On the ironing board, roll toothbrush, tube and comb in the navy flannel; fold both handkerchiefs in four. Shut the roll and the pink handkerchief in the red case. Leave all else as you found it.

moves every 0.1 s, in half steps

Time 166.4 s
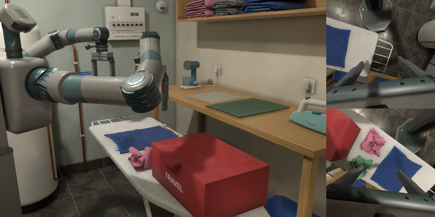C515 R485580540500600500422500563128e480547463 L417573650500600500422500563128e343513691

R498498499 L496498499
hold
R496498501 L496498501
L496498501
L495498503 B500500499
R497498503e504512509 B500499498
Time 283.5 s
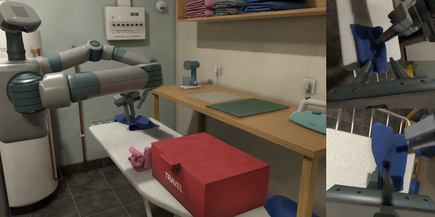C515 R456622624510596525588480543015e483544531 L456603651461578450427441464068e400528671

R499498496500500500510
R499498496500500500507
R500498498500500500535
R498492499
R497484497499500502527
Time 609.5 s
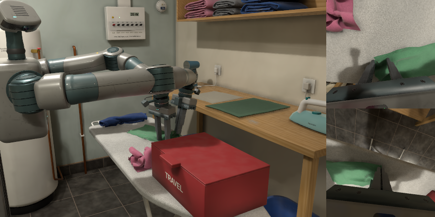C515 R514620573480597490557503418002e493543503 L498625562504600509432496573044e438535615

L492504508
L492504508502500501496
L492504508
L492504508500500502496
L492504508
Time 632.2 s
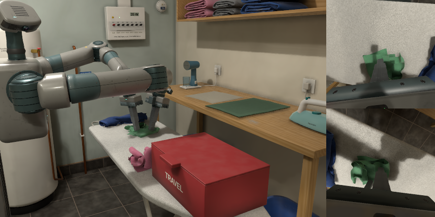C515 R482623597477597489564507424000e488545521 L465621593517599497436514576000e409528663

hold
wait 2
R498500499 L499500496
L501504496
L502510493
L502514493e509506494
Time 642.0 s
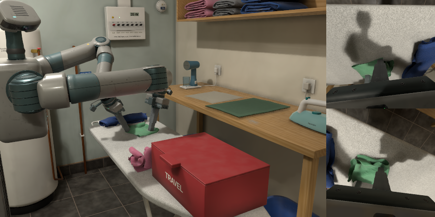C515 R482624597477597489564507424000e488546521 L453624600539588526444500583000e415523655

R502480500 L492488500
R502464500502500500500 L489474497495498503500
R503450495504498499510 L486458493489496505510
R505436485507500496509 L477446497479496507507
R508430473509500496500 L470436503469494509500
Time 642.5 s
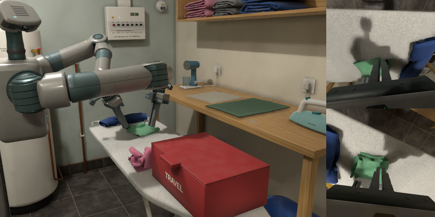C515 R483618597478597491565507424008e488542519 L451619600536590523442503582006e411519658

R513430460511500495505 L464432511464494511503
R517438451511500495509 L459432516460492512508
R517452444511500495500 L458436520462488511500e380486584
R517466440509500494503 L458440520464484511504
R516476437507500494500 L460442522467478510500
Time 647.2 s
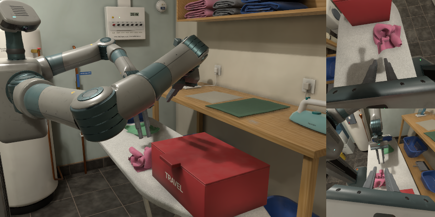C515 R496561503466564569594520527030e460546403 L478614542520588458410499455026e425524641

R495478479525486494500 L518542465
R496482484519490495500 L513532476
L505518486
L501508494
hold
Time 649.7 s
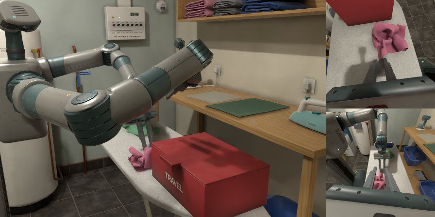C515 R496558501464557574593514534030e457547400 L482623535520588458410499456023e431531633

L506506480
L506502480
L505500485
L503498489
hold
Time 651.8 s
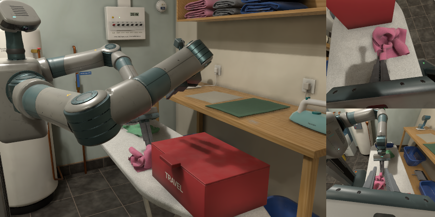C515 R496559501464557574593514534030e457547400 L484622531521588458410500456002e432531630

L495456505505500503500
L494450508507500504500
L492444508509500504500
L490444511512500505500
L490448509510500506500e494460485
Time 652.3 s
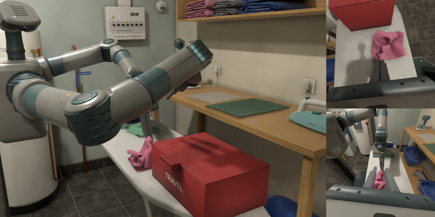C515 R496559501464557574593514534030e457547400 L483614532519590461410500456002e431524629

L492454508509500504500e496466484
L491464506507500502500e497472486
L493472506507500502500
L495482503
hold
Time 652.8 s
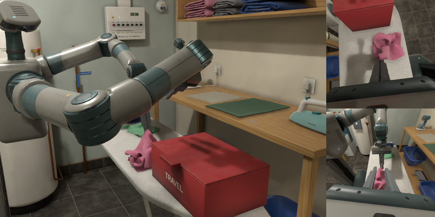C515 R496558501464557574593514534030e457547400 L482607534517593466410500456002e430518627

hold
hold
hold
L496486501
L496472501
L496452501
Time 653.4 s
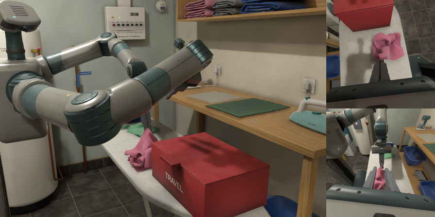C515 R496559501464557574593514534030e457547400 L482605534516593467410500456002e429517627

L496434501
L494416501
L494400499502500501500
L494392499
L494388499
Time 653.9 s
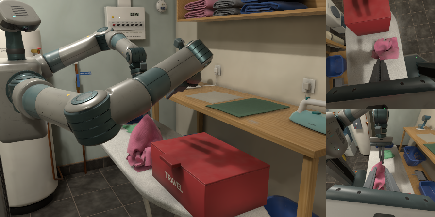C515 R496558501464557574593514534030e457547400 L481589534516593468410500456002e426509627

L494386499
L494386499
L492386500498500499500e478452493
L492386502495500497500e473454500
L490386502491500496500
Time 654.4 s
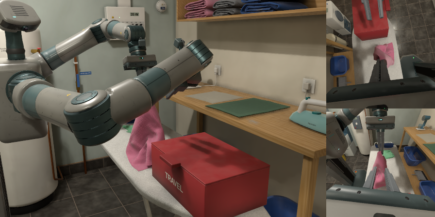C515 R496558501464557574593514534030e457547400 L481567533516593467410500456002e422500626

L489386505490500494500
L487386507488500495500
L486386512488500495500
L487386513488500495500
L487386515488500495500
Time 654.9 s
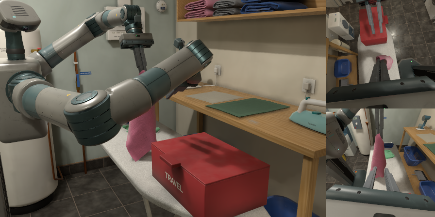C515 R496559501464557574593514534030e457547400 L479547535519590461410500456002e415493630

L488386517486500493500
L486386520486500493500
L485386522484500492500e465478527
L484390527481500490500
L482400527481500490500
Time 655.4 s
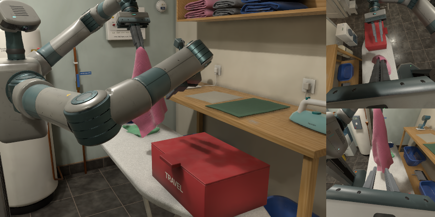C515 R496559501464557574593514534030e457547400 L477522539524585452410500456002e409488635

L484410527484500492500
L485430522488500495500
L488448517491500496500
L492468510
hold
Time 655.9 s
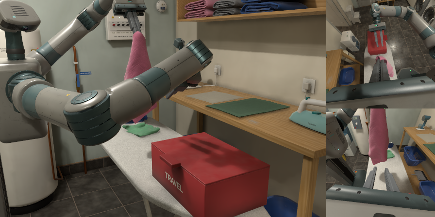C515 R496558501464557574593514534030e457547400 L475510543527579445410500455002e404487640

hold
hold
hold
hold
hold
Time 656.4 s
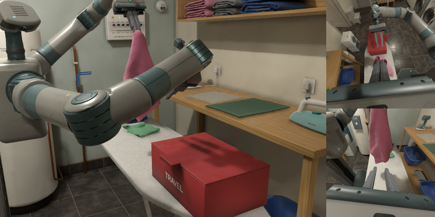C515 R496559501464557574593514534030e457547400 L475508543527579445410500455002e404486640

L495498503
R495498503 B500499500
R495498505 L493498506 B500498500
R494498508 L494498508 B500496500
R492498510 L492498510 B500495500
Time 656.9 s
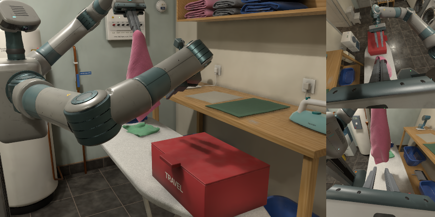C515 R496559501464557574593514534030e458547399 L475508543527579445411500455002e404487640

R491498513 L491498513 B500495500
R489498515 L489498515 B500494500
R488496519 L488498517 B500493500
R488496519 L486498520 B500492500
R488498519 L486500520 B500491500
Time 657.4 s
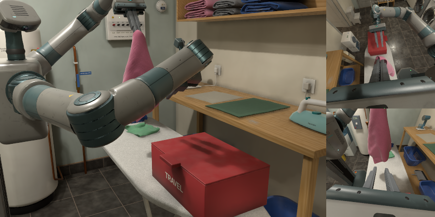C515 R496558500464557574593514534030e460547397 L475508543527579445411500455002e404487639

R485498524 L485498524 B500490500
R484498527 L484498527 B500489500
R482498529 L482498529 B500488500
R482498529 L481498531 B500487500
R483498531 L481498531 B500487500
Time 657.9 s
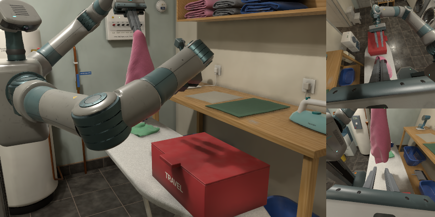C515 R496558500464557574593514534030e464547393 L475508542527579445411500455002e404488638

R481498533 L481498531 B500486500
R479498534 L479498534e479504526 B500485500
R478498536 L480498536 B500485500
R478498536 L478498536 B500485500
R478496538e514490515 L477498541 B500484500
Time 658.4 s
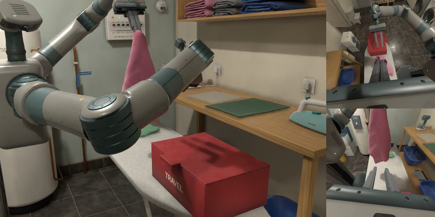C515 R496559499464557574593514534030e469547387 L475508542527579445411500455002e403489636

R477496541 L477498541 B500483500
R479498540 L477498541 B500483500
R477498541 L477500541 B500483500
R477498541500500500500 L475498541 B500483500
R475496543 L475498543 B500482500
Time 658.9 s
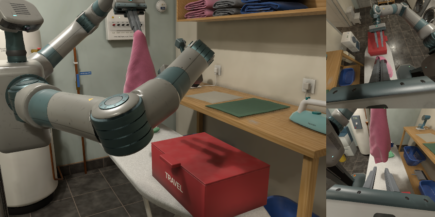C515 R497559499464557574593514534030e476545382 L476508542527579445411500455002e403491634

R475496543 L475498543 B500482500
R475498543 L475498543 B500482500
R477498542 L475498541 B500483500
R475498543 L473498543 B500483500
R475498543 L475498543 B500483500
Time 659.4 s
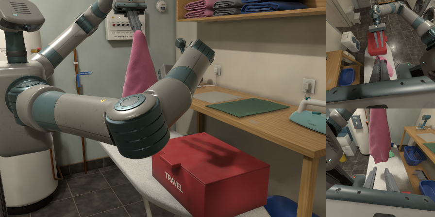C515 R497559499464557573593514534030e484545378 L476508541527579445410500455002e402493631

R475498541 L475498543e474512527 B500482500
R477498541 L477500541e473510525 B500483501
R478498538 L477500541 B500483501
R477498541 L477500541 B500484500
R477496541 L477498541 B500484499
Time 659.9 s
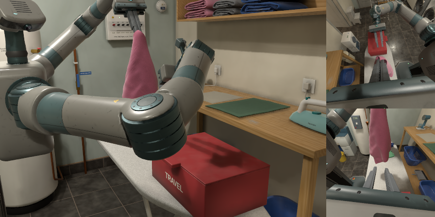C515 R497559499464557573593514535030e492544374 L476508542528579445411500455002e400495628

R478498538 L478498538 B500485500
R478496536 L478498536 B500485500
R477498534 L480498536 B500486500
R479498534 L479498534 B500486500
R483498531 L481498531 B500487500
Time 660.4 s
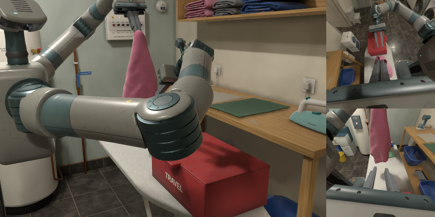C515 R496558499464557573593514535030e498543371 L476508542527579445411500455002e400498625

R483498531 L481498531 B500488500
R484498528 L482498527 B500489500
R484498527e514492523 L482498527 B500489500
R483498525e511488518 L483498525 B500490500
R485498522e510490516 L487498522 B500491500
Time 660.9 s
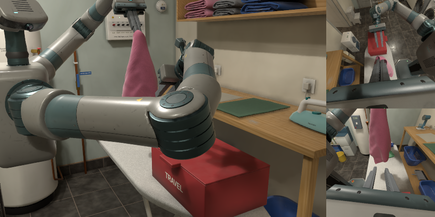C515 R496558500464557573593514535030e503542370 L475508542528579445411500455002e399500623

R488498519 L488498519 B500492500
R490498517 L488498519 B500493500
R489498515 L489500515 B500495500
R491498513 L489500513 B500496500
R491498513 L490498511 B500496500
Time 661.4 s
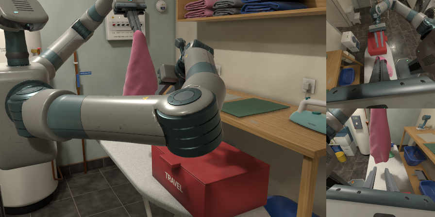C515 R496558500464557573593514535030e506541369 L475508542527579445411500455002e398501621

L492498508
B500498500
R497498503
L497498503
hold
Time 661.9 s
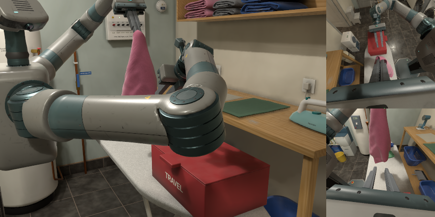C515 R496558500464557574593514535030e507541369 L475508542527579445411500455002e398501621

hold
hold
hold
hold
hold
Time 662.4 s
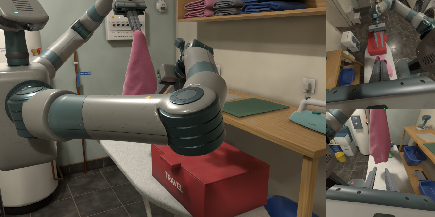C515 R496558500464557574593514535030e507540369 L475508543527579445411500455002e398501621

hold
hold
hold
hold
hold
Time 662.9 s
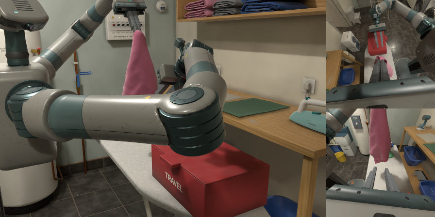C515 R496558500464557574593514535030e507540369 L475508543527579445411500455002e398501621

hold
hold
hold
hold
hold
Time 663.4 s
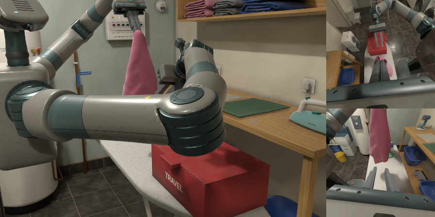C515 R496558500464557574593514535030e507541369 L475508543527579445411500455002e398501621

hold
hold
hold
hold
hold
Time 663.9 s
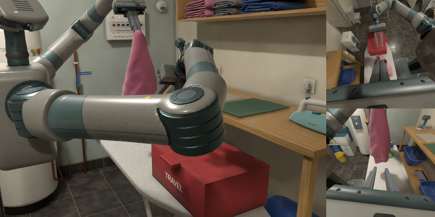C515 R496558500464557574593514535030e507541369 L475508543527579445411500455002e398501621

hold
hold
R496500499502500500500 L498498500500496500500
L498498500500492502500
R493502498504502501500 L498498500502484501500
R493504498506502501500 L498498500503476503500
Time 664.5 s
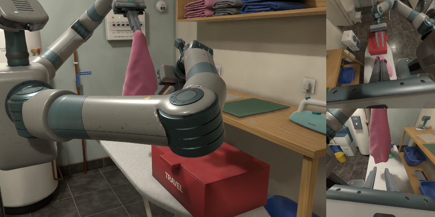C515 R496559500464557574593514535030e507541369 L475508543529579446412499452002e398500621

R491506496510502500500 L499496502505470503500
R491508496512502499500 L499496504505464503500
R491510496512502499500 L499496504505462505500
R489510497513502501500 L499496504505460505500
R489508497513504501500 L501496504505460505500
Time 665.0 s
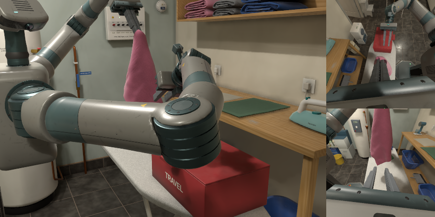C515 R495561499465551579593511534030e505544365 L476508543538582456426499433002e393495619

R489510497513504501500 L501496504505460505500
R489508497512504499500 L501496506505458505500
R489510497512502499500 L499496506505458505500e482460478
R489508497512502499500 L499496506505460505500
R489510497513502501500 L498496507505460505500
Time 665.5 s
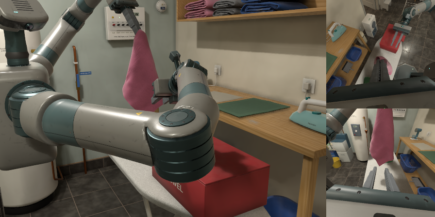C515 R493563499467544583594509533030e502548360 L476507544545585471447499415002e390488615

R489510497513502501500 L498496507505460505500
R489510497513502501500 L497496505505460505500
R489510497512504499500 L499496506503460505500
R489510497512504499500 L497496505501460506500
R489510497512504499500 L497496505501458506500e498462466
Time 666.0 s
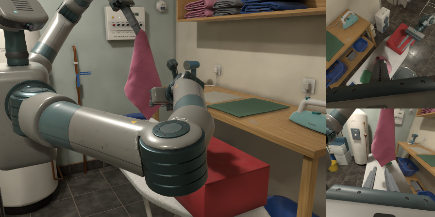C515 R491565498468537588595506532030e498552356 L477507545547587486472500404002e388480609

R489510498512504499500 L498496507499458506500
R489508498512504499500 L499496504499458506500
R487508499510504500500 L499496504499460506500
R489508498511504502500 L499496504500460508500
R489510498511504502500 L499496506500460508500
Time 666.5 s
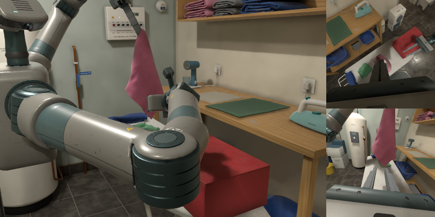C515 R490567498471530591596503529030e496555353 L477507546545589499500499400002e388473603

R487510499512506499500 L501496506499460506500e508466457
R487510499512506499500 L501496504499460506500
R487510499512504499500 L501496504499460506500
R487508499510504500500 L499496504499460506500
R489508498510504500500 L499496506499462506500
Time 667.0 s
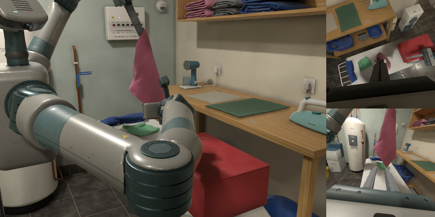C515 R488569497474522594596501527030e493558350 L478506547539592510527499404002e390467594

R490508500508504500500 L499496504501466506500
R490506500506502501500 L499496502501474504500
R492502500506502501500 L499498502501480504500
R494500501
hold
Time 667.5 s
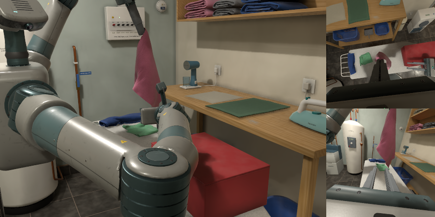C515 R487571497476518595597500525030e491560349 L478506547534593517543500410002e392464589

hold
hold
hold
hold
hold
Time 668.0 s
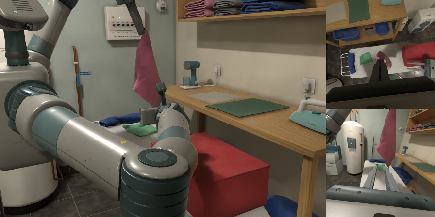C515 R487571497476517596597500524030e491560349 L478506547533593517544501410002e392464589

hold
hold
hold
hold
hold
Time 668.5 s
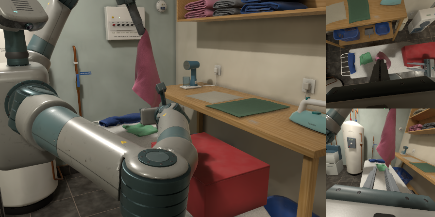C515 R487571497476517596597500524030e491560349 L478506547533593517544501410002e392464589

hold
hold
hold
hold
hold
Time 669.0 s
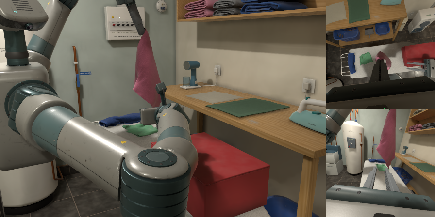C515 R487571497476517596597500524030e491560349 L478506547533593517544501410002e392464589

hold
hold
hold
hold
L496498501498504500500
L496498501498510500500
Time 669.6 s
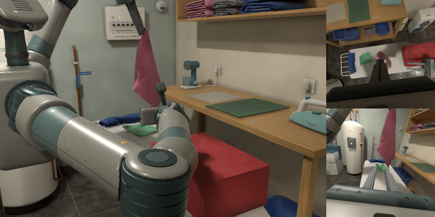C515 R487571497476517596597500524030e491560349 L478506547533593517544501410002e392464589

R499500502500498498500 L494500501496518499500
L494500501496526499500
R499498504500496500500 L494500501496536499500
R499498504500496500500 L494500501494542501500
R499498504500496500500 L494500499494546501500
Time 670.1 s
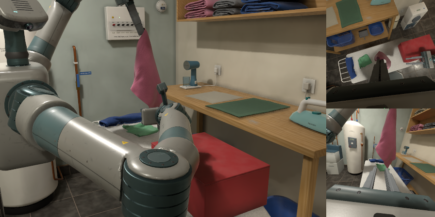C515 R487571497475517595597500526030e492561349 L478506547535593509530498404002e392468595

R499498504500496500500 L494502499492548502500e505536540
R499498504498496500500 L492500500492548502500
R499498504 L492500500492548502500
R501498506500496498500 L492500500494548499500
R499498506500496498500 L492502500494548499500
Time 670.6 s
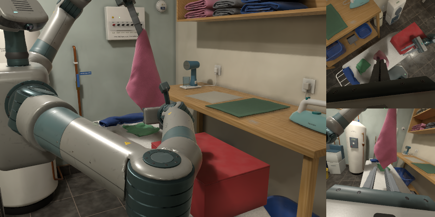C515 R487571498472518594596500528030e493561351 L477507547534594492494494400002e393475602

R499498506500496500500 L491500498494548499500
R499498506500496500500 L491500498492548502500
R501498506500496500500 L491500498494548501500
R501498506500496500500 L491500496494548501500
R501498504500496500500 L491502498497548497500
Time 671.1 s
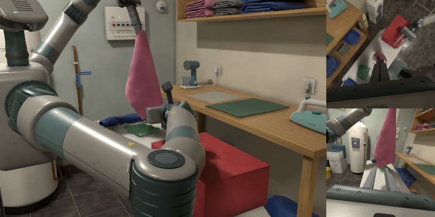C515 R488571499469518593595500531030e494562353 L476507547529593478462490408002e396482608

R499498504 L491502498500548492500e514526517
R499500506500496500500 L491502498503548489500
R499500506 L491500498505546486500
R501500506500496500500 L491500498505546486500
R501500506 L491502498505546486500
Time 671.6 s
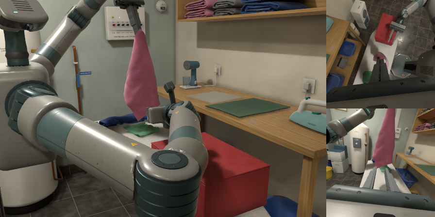C515 R489571500467518593594500534030e496563354 L475507546526592471435495425002e398487611

R502502508500496500500 L491502498505548488500
R502502508 L491502498505548488500
R502502508 L489500498503546489500
R502500508500496498500 L489500498503546487500
R500500508 L489500498505546486500
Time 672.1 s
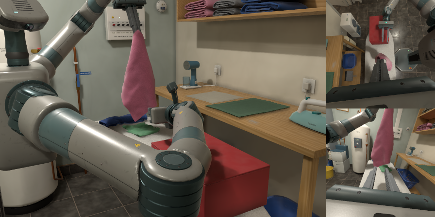C515 R490572502465518592593500536030e497565356 L474508546524591465414503449002e401492613

R500500508500496500500 L489500497505546486500e514518507
R500500508 L491502496505546488500e515516505
R501500506500496500500 L491500496505546488500
R501500506 L491500496505546486500
R502502508 L491500498505546485500
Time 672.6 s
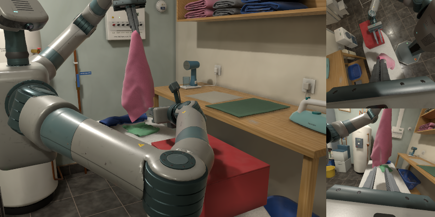C515 R490572503463518591593500538030e499565358 L473508545520590462403512479002e404495615

R500500508500498500500 L491498498506546484500
R498500511500496500500 L492498500506546484500
R498500509 L493498498506546484500
R500500508500496500500 L493498498506544482500
R500500508 L493500498508544482500
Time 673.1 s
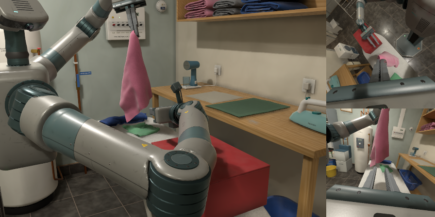C515 R491573505461518590592500540030e501566361 L472508545517590459403523510002e408499615

R500500510500496500500 L493498498508544482500
R498500511 L493498498508546482500
R498500511 L493498498506546484500e516512498
R498502511500498500500 L494500499506544484500
R499500513500496498500 L494498499506544482500
